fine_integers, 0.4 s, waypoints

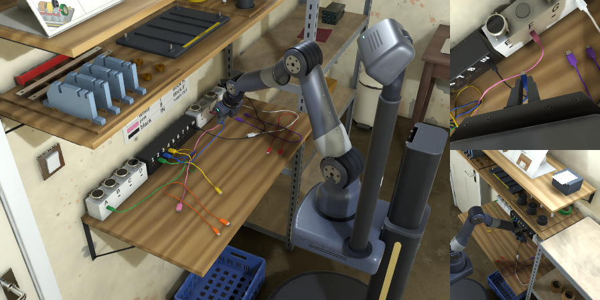R 603 -163 996, 43 -14 -89, -32 -95 0, 12. Base. Camera -216 1256 2085, 39 -69 -60, -88 -48 -1
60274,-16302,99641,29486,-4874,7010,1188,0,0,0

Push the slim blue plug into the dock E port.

65401,-17996,97498,30585,-338,7272,0,22,-3,-1
